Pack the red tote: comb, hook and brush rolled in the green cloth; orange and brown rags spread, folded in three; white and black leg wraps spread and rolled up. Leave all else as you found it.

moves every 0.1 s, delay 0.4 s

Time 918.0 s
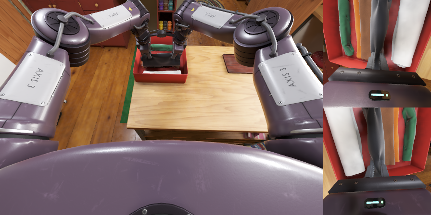C563 R517625403486595528501472596015e555543316 L482625404514595528499528404012e446543317 E500563

R501511493495500500500 L502510494495500500500
R501512494495500500500 L501512495495500500500
R501511495496500500500 L500511496495500500500
R502507497497500500500 L501507498
hold
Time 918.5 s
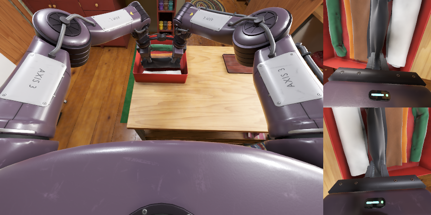C563 R516630399486597521501479598015e554544316 L482630399515597521499522402012e446544317 E500563

L501501501
R501501500
hold
hold
hold
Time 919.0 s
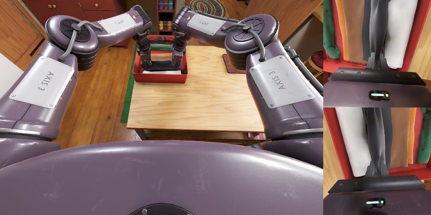C563 R517632397486598517501483598015e552546316 L482632397515597517499517402012e448546317 E500563

R502501500
R502501499 L502501502
hold
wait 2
R501505499 L500505500
R501507497 L501508499
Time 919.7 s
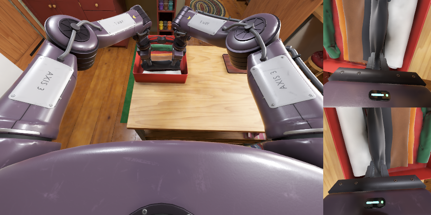C563 R517632397486598517501483598015e553545316 L482632398515597517499517402012e449546317 E500563

R501508497 L501508498
R502508498 L501508498
R501509499 L501509500
R501509500 L501510502
R501510501 L501510503
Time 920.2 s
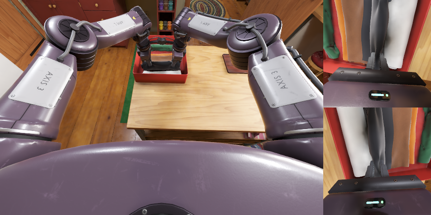C563 R517634396487598517501483598015e554546316 L482634397515597517499517402012e447546317 E500563

R502509502 L501509503
R502507505 L501507505500500501500
R501505508 L500505508
R501504508501500500500 L500504510501500500500
R501504508 L501504511
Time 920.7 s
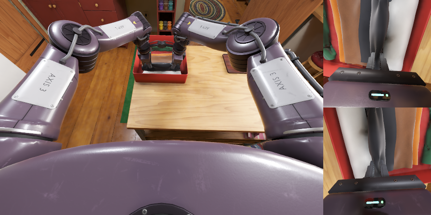C563 R517638396486598517501483599015e553548316 L482638397515597517499517402012e448549317 E500563

R502504509 L501504510
R501504508 L501504509501500501500
R500502505501500500500 L501503507
hold
hold
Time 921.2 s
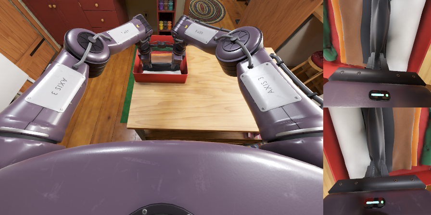C563 R517640400486597518501482598015e546554315 L482640400515597518499518402012e456554316 E500563

R502502500
hold
hold
hold
L501502503
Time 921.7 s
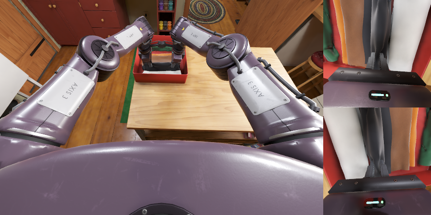C563 R517640401486597519501481598015e545555315 L482640402514597519498519402012e457556315 E500563

hold
hold
R501502502501500500500 L501503505501500500500
R501502505 L501503507502500500500
R501501506502500500500 L501502507502500500500
R501501505 L500502507502499500500
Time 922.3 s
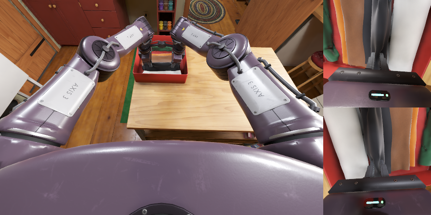C563 R517640401486597519501481598015e545555315 L482640402514597519498519402012e458556315 E500563

R502501504502500500500
R501502502 L501502504
hold
hold
R501501501 L501502503500500500508
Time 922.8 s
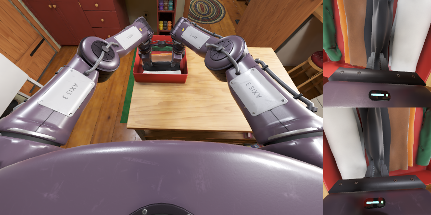C563 R517640403487597522501478598015e544556315 L482640404515596522499523403012e457556315 E500563

R501501502500500500510 L501501504500500500510
R501501503501500500507 L501501504501500501500
R501501503501500500519 L501501504501500501521
L501501505501500500500
R501501502
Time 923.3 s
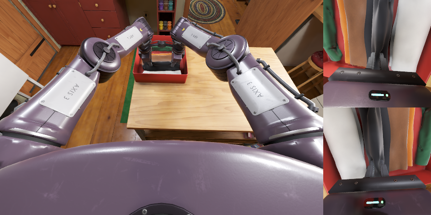C563 R517640404487596523501477597015e544556315 L482640404515596522499523403012e458557315 E500563

L501502503
hold
hold
hold
hold
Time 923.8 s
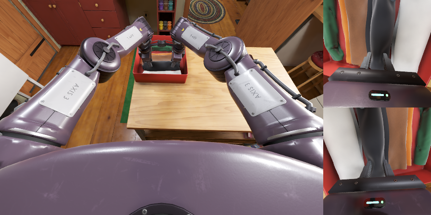C563 R517640405487596524501476597034e543556315 L482640405514596524499524403033e458557315 E500563

R501501500 L501501503
R501497500501500500500 L501497503
R501493500501500500503 L501493502501500500503
R501490500 L501491502
R501491500501500500504 L502491502500500500504
R501491500 L502492501500500500500
R502490499500499501511 L502490501501500500508
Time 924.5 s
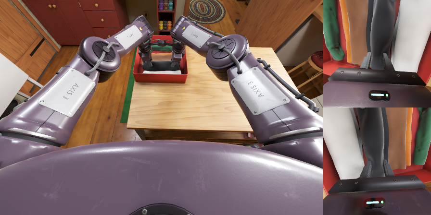C563 R517638405487596525501475597034e545554315 L481638405514596525499525403033e456555316 E500563

R501483496 L501483497500500500500
R501477492499500500518 L500476493499500500507
R500473490 L501473491
R501474489499500500525 L501474491499500500507
R502474490 L501474491
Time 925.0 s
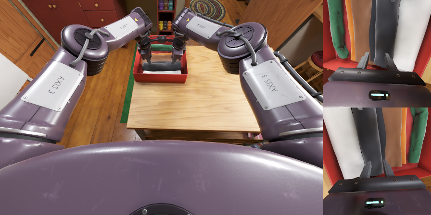C563 R517631404486596525501474597034e551547316 L482631404515596525499526403045e451548316 E500563

R501476491 L501477492498500501500
R501486495e500485497 L502486495
Le492493498
R501502501499500500500
hold
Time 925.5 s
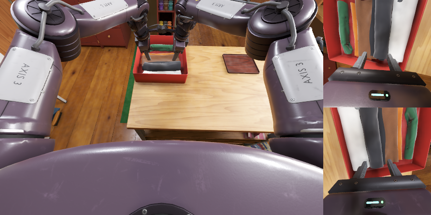C563 R517614398486596525501475597060e560535315 L482614399514596524499524403059e442536316 E500563

hold
hold
hold
hold
L501501501
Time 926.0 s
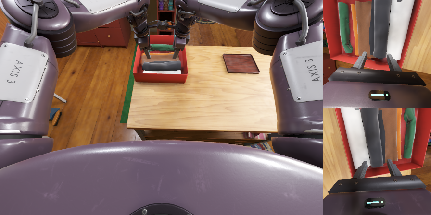C563 R517614398486596524501476597060e560533314 L482614398514596524499524403059e442535316 E500563

hold
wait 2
R504501496500500500503 L499500497500500500503
R507499491500500500506 L496499492500500500506
R510496486 L493496486
R513494481500500500511 L492494482500500500512
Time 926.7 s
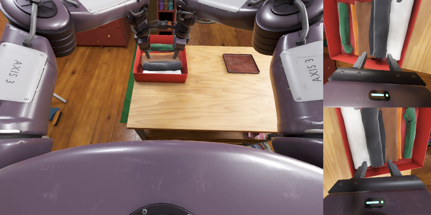C563 R517613398486596524501476597060e560533314 L482613398514596524499524403059e442535316 E500563

R516492476 L489492477e461486489
R517492473499500500506 L487492474500500500509e459486486
R518492472 L487492473e461489485
R518492472500500501505 L487492472499500500505
R519492473 L486492473
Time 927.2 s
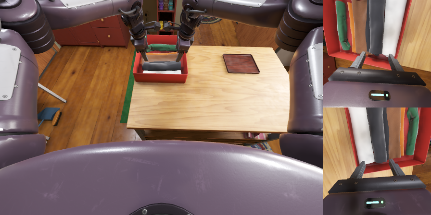C563 R522611388487596525501475597071e574528311 L477610389514596524499525403071e428530313 E500563

R519492473499500500506 L487492473499500500506
R518492473 L486492473
R518493472499500500505 L486492472499501500505
R518492472 L486492473
R518492472499500500505 L487492473499500500506e472497477
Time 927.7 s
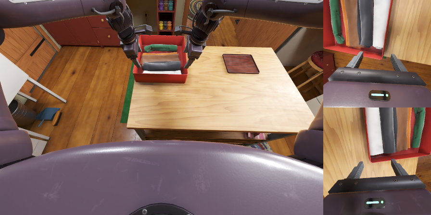C563 R532605372486596525501475597088e592524302 L469605373514596524499525403088e410525305 E500563

R518492473e518494480 L487492473e473496475
R519492473500500500506e518495479 L487492473500500500505
R518492473e518497479 L487491473
R518492473499500500504 L487492473499500500504
R517494476 L488493476
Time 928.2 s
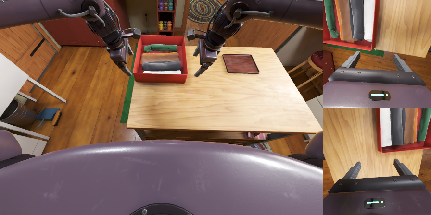C563 R541600356486596524501476597098e606522291 L460600358515596524499524403099e397523295 E500563

R514495480 L490494480
R511496486 L493496486
R508498490 L495498491
L498499496
R502501500
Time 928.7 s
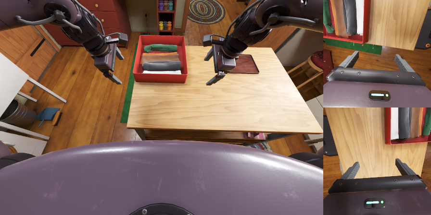C563 R549595342486596524501475597108e617524279 L453595344515596524499525403108e386524285 E500563

hold
hold
hold
hold
hold
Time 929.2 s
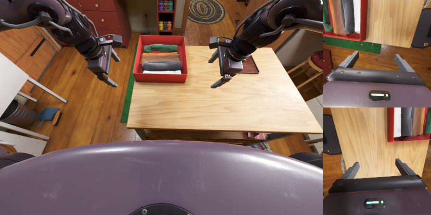C563 R551594339486596524501476597108e618525276 L451594341515596524499524403108e384524282 E500563

hold
hold
hold
hold
hold
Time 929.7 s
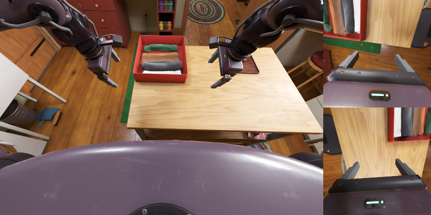C563 R551594339486596524501476597108e618525276 L451594341515596524499524403108e384524282 E500563

hold
hold
